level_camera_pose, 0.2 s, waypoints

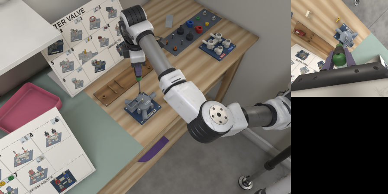R -29 711 587, 3 100 0, 13 -1 -99, 31. Base. Camera 931, 0 84 55, 100 0 0
R493678397503600500513499401031 B500500500

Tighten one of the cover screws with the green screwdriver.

R493676397503600500513499401022
